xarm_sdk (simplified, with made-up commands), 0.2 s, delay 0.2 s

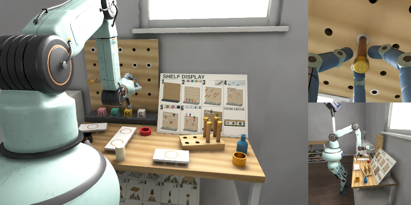R 638 -30 223, 100 -7 -2, 7 95 30, 25, tips 0 -19 146, 20 11 146, -17 9 146. Base. Camera -424 -311 502, 93 15 -33, 15 -99 -2
arm.set_servo_cartesian([637.8, -30.1, 223.0, 93.0, 72.4, 89.0])
arm.set_gripper_position(149)
arm.move_thumb(0.0, -19.5, 145.8)
arm.move_index(20.0, 10.7, 146.0)
arm.move_middle(-16.8, 9.1, 146.1)
base.move(0.0, 0.0, 0.0)

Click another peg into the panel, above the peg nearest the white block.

arm.set_servo_cartesian([623.0, -29.5, 222.4, 92.6, 72.4, 88.6])
arm.set_gripper_position(192)
arm.move_thumb(0.0, -24.0, 146.1)
arm.move_index(20.8, 12.2, 146.5)
arm.move_middle(-21.2, 12.2, 146.6)
